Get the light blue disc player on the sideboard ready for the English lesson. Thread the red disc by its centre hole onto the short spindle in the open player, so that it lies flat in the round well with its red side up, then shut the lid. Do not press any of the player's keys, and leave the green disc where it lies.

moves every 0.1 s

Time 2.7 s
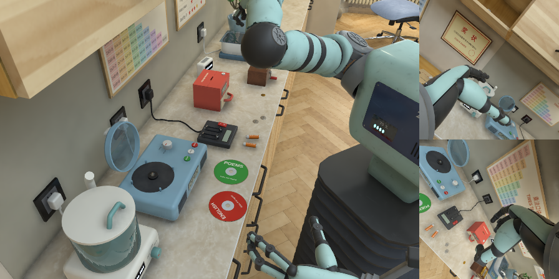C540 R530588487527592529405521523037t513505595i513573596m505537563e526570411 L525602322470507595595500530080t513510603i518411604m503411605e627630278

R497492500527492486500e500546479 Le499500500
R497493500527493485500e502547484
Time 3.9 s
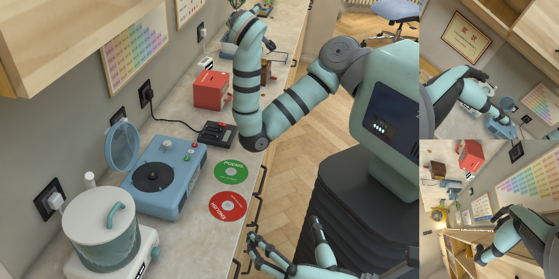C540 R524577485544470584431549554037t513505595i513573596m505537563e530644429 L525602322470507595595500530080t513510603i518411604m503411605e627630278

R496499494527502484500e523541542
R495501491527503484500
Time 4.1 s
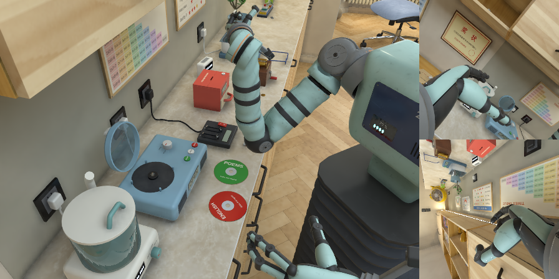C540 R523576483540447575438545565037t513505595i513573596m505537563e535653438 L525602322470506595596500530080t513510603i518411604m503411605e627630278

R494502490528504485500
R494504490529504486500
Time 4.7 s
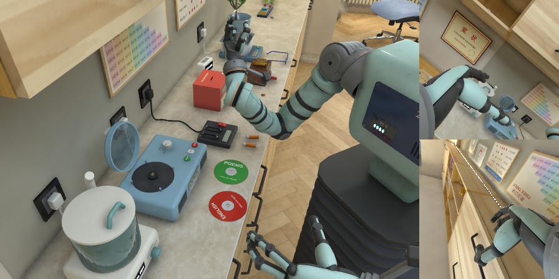C540 R518580473522406525453513587037t513505595i513573596m505537563e557668470 L525602322470507595596500530080t513510603i518411604m503411605e627630278

R494514482530502488500
R495517481530501489500
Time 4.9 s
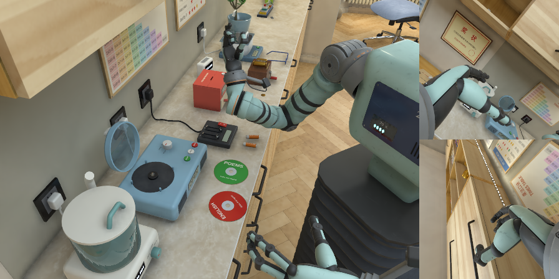C540 R516584466510401497455493589037t513505595i513573596m505537563e564667481 L525602322470506595596500530080t513510603i518411604m503411605e627630278

R495519480530501490500
R495520479530500490500
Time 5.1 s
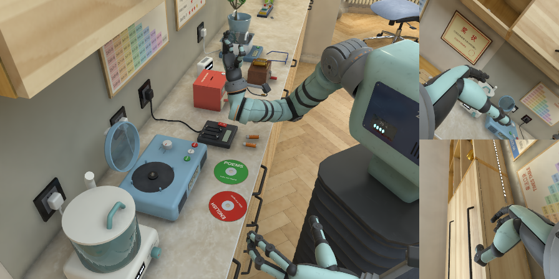C540 R514589461502403474454476586037t513505595i513573596m505537563e571664491 L525602322470507595596500530080t513510603i518411604m503411605e627630278

R495521479531500490500
R496523478531499491500
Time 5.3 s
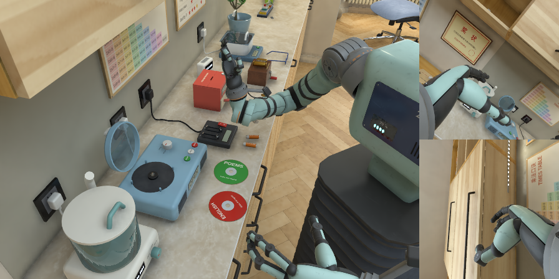C540 R512594455495412452451460578037t513505595i513573596m505537563e576659501 L525602322470507595596500530080t513510603i518411604m503411605e627630278

R496525477531499491500
R496526478531499491500
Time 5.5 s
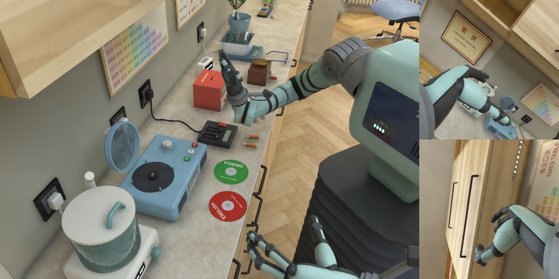C540 R511601449490427433447447566037t513505595i513573596m505537563e578653508 L525602322470507595596500530080t513510603i518411604m503411605e627630278

R497527478531499490500
R497528478531499490500
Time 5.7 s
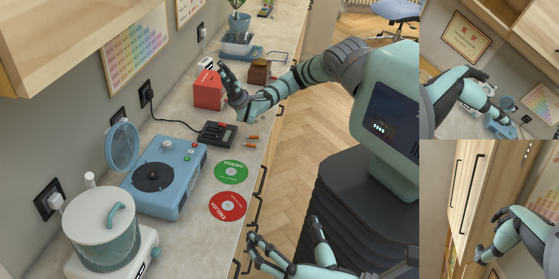C540 R510608444485446417442437552037t513505595i513573596m505537563e580646515 L525602322470507595596500530080t513510603i518411604m503411605e627630278

R498530478531499491500
R499531479531499491500
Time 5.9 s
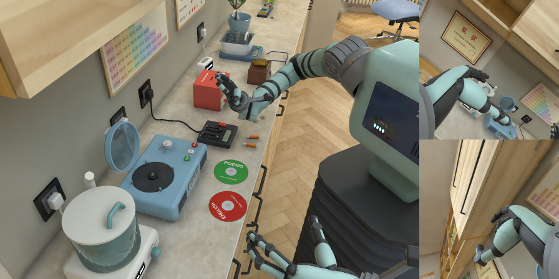C540 R509616438483468407437431536037t513505595i513573596m505537563e580639520 L525602322470507595596500530080t513510603i518411604m503411605e627630278

R500531480531498491500
R501533480531498491500
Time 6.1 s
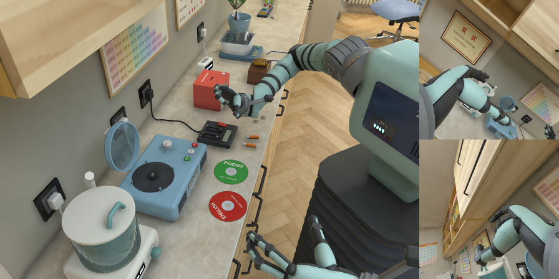C540 R509625433483492402432429518037t513505595i513573596m505537563e578631523 L525602322470507595596500530080t513510603i518411604m503411605e627630278

R502534481532499491500
R503535483532498491500
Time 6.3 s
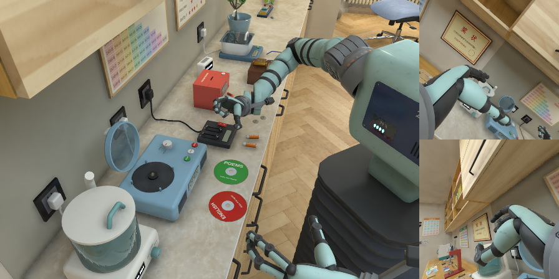C540 R509634429484517403426432500037t513505595i513573596m505537563e577626525 L524602322470507595596500530080t513510603i518411604m503411605e627630278

R504536484531498491500
R505537485532498492500
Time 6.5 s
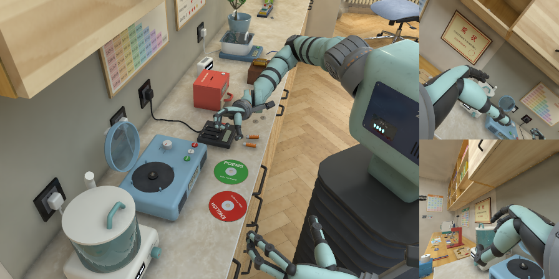C540 R510644426487540409422439484037t513505595i513573596m505537563e575624526 L524602322470507595596500530080t513510603i518411604m503411605e627630278

R507538486532497492500
R510540488531497492500
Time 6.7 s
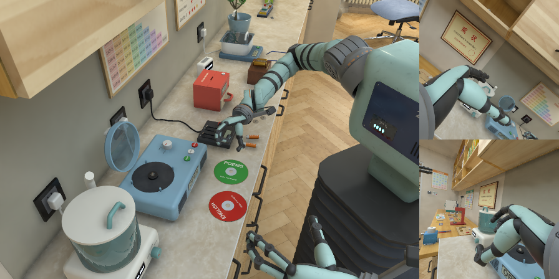C540 R512654423493561421419450469037t513505595i513573596m505537563e578631523 L524602322470507595596500530080t513510603i518411604m503411605e627630278

R511542490532497493500
R511544492533498493500
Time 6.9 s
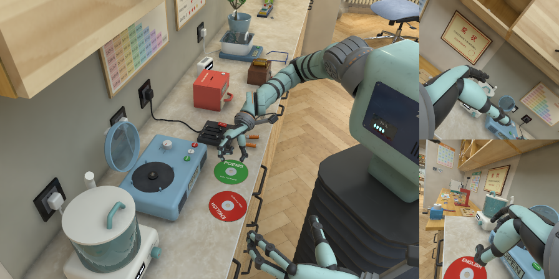C540 R514664421498578438418463457037t513505595i513573596m505537563e579641518 L525602322470507595595500530080t513510603i518411604m503411605e627630278

R511546493533499493500
R511543494530499493500
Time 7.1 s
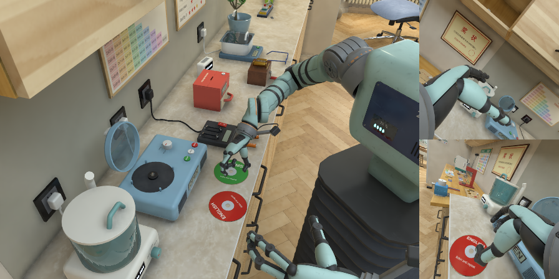C540 R517676420503591458416479449037t513505595i513573596m505537563e575646514 L525602322470507595595500530080t513510603i518411604m503411605e627630278

R511538496527500494500
R509529498522500496500
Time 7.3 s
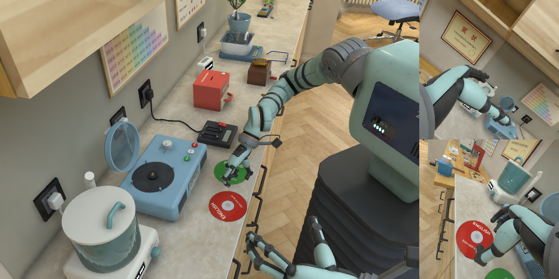C540 R519684420507597475416492447037t513505595i513573596m505537563e571649510 L524602322470507595596500530080t513510603i518411604m503411605e627630278

R507519499516499498500
R505511499509499499500
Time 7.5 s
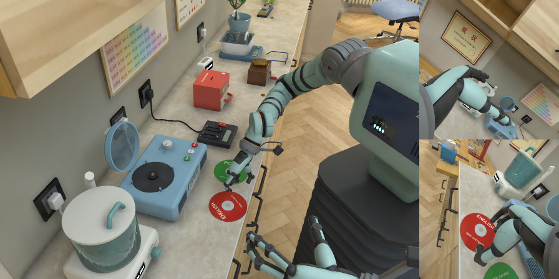C540 R520688420508599485416498446037t513505595i513573596m505537563e568651507 L525602322470507595595500530080t513510603i518411604m503411605e627630278

hold
hold
hold
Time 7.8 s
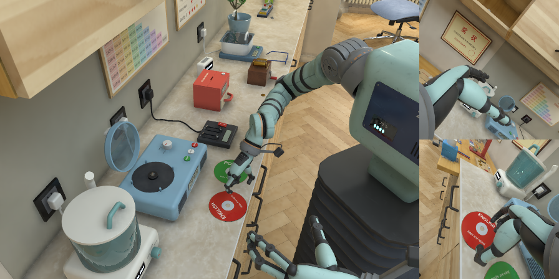C540 R520688420508599487416499446037t513505595i513573596m505537563e567652506 L525602322470507595595500530080t513510603i518411604m503411605e627630278

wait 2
R502498501
hold
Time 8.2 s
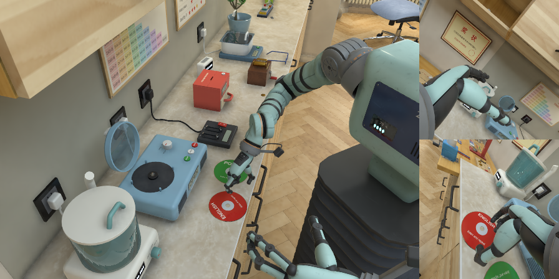C540 R520688420508599487416499446037t513505595i513573596m505537563e567652506 L525602322470506595596500530080t513510603i518411604m503411605e627630278

hold
R501500500
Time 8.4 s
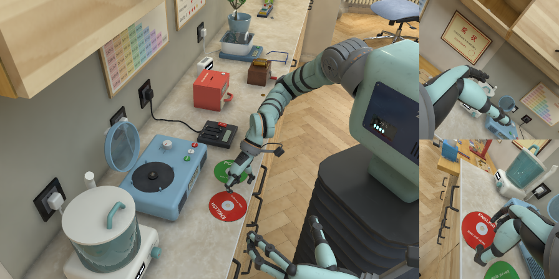C540 R520688420508599486416499446037t513505595i513573596m505537563e567652506 L525602322470506595596500530080t513510603i518411604m503411605e627630278

R499508499
R497516498
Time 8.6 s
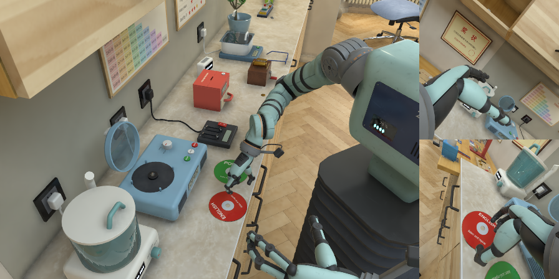C540 R520690420508599487416499446037t513505595i513573596m505537563e568653505 L525602322470507595596500530080t513510603i518411604m503411605e627630278

R497520498500500499500
R497520498
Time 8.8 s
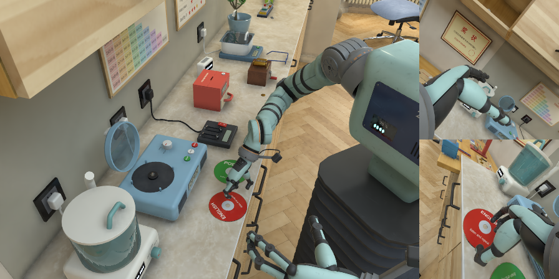C540 R519695419509599487416500446037t513505595i513573596m505537563e568654504 L525602322470506595596500530080t513510603i518411604m503411605e627630278

R499515499
R500510500
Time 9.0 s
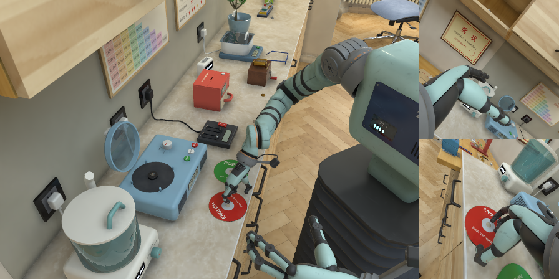C540 R519699419509599487416500446037t513505595i513573596m505537563e569655503 L525602322470507595596500530080t513510603i518411604m503411605e627630278

R501509500
R501509501
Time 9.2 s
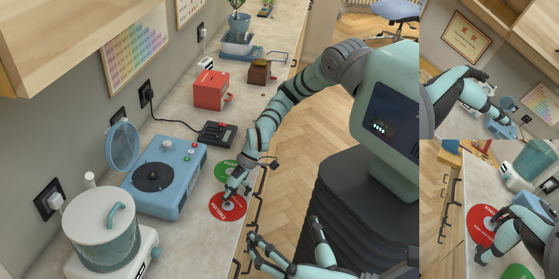C540 R519701419509599487416500446037t513505595i513573596m505537563e570656503 L525602322470507595596500530080t513510603i518411604m503411605e627630278

R501507501
R501505500t500502498i500497497
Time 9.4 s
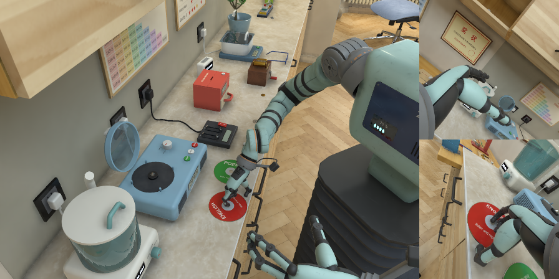C540 R519702419509599487416500446037t513505594i513573595m505537563e570656503 L525602322470506595596500530080t513510603i518411604m503411605e627630278

R500506500t500505496i500495496
R500507500t500505497i500495497
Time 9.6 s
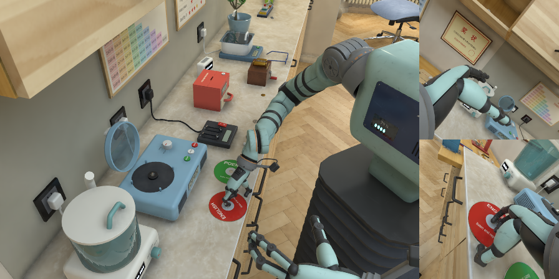C540 R519703419509599487416501446034t513507592i513570593m505537563e570656502 L525602322470506595596500530080t513510603i518411604m503411605e627630278

R499506500t500506498i500495498
Rt500505500i500496500
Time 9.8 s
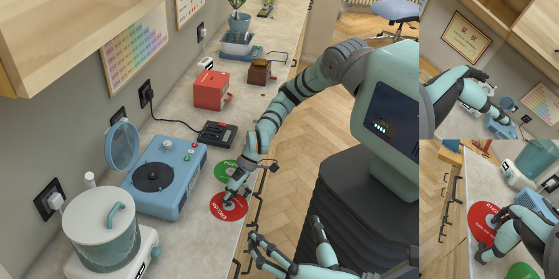C540 R519703419509599487416501446030t514510591i513569591m505537563e570656502 L525602322470506595596500530080t513510603i518411604m503411605e627630278

R499505500t499502500i500499500
Rt499503500i500496500m500500499
R499503500t499505500i501493499m500500497
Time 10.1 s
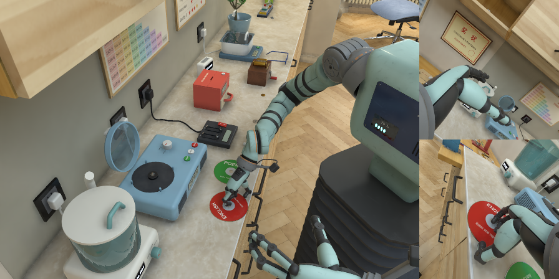C540 R519703419509599487416501446030t514510591i513569592m505537562e570656502 L525602322470506595596500530080t513510603i518411604m503411605e627630278

R499502500t499506499
R499501500m500500497
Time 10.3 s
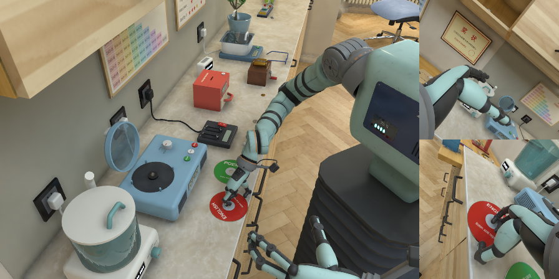C540 R519703419509599487416501446030t514510591i513568592m505537560e570656502 L525602322470506595596500530080t513510603i518411604m503411605e627630278

R500501500500500501500m500500497
hold
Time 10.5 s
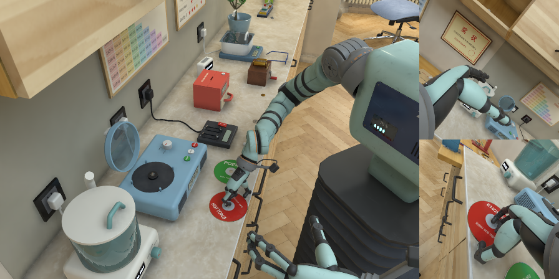C540 R519703419509599487416501446030t514510591i513569592m505537558e570657502 L525602322470506595596500530080t513510603i518411604m503411605e627630278

Rt499506499i501492498m500500497
R500501500
R500500500
R500498500m500500498
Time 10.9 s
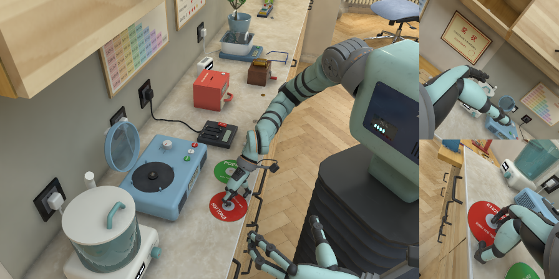C540 R519703419509599487416500446030t514510591i513569592m505537556e570657502 L525602322470506595596500530080t513510603i518411604m503411605e627630278

R500496500
R500494501
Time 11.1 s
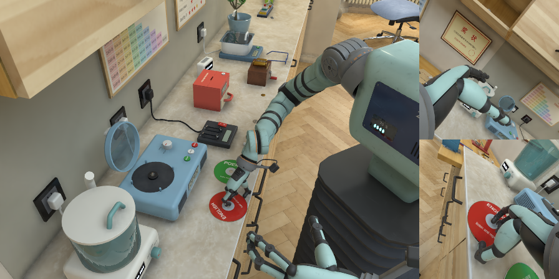C540 R519703419509599487416500446030t514510591i513569592m505537554e570657502 L524602322470506595596500530080t513510603i518411604m503411605e627630278

R501491501m500501498
R501489500
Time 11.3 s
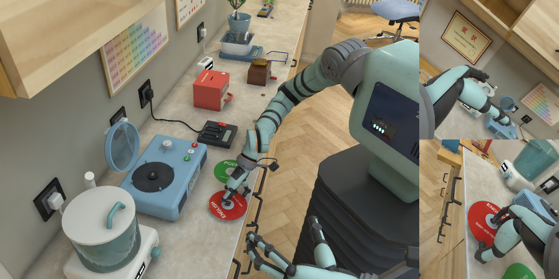C540 R519701419509599487416500446030t514510591i513569592m505537554e570656503 L524602322470506595596500530080t513510603i518411604m503411605e627630278

R501486500500502500500
R501483501500504500500
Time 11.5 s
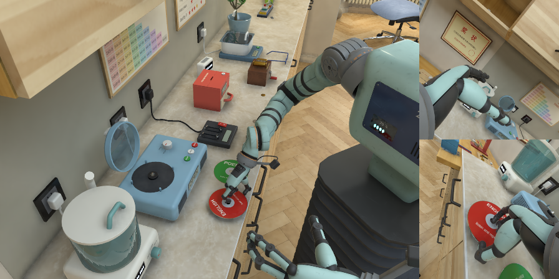C540 R519698419509599487415500447030t514510591i513569592m505538553e569656503 L525602322470507595596500530080t513510603i518411604m503411605e627630278

R501481500500506500500
R500481500500508500500
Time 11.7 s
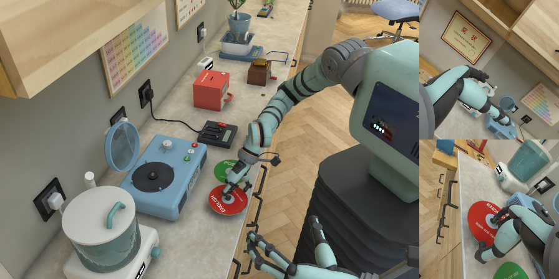C540 R519694419508599486413500451030t514510591i513569592m505538552e569656502 L525602322470507595596500530080t513510603i518411604m503411605e627630278

R496481501500511500500
R492481502500513500500
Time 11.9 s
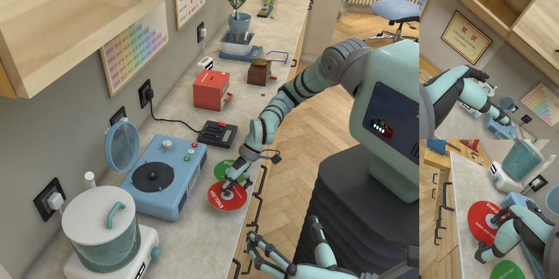C540 R518690419507599486409500458030t514510591i513569592m505538552e569657501 L525602322470506595596500530080t513510603i518411604m503411605e627630278

R485481503500514500500
R477482504500514500500
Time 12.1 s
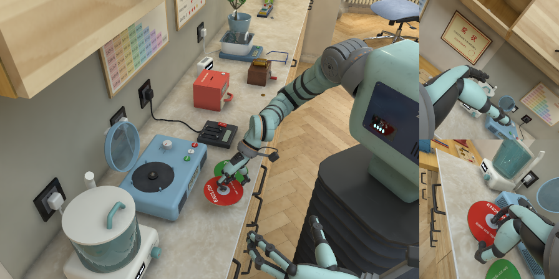C540 R514686420506599485405500468030t514510591i513569592m505538552e568659498 L525602322470506595596500530080t513510603i518411604m503411605e627630278

R470482505500514500500
R463483507501513501500
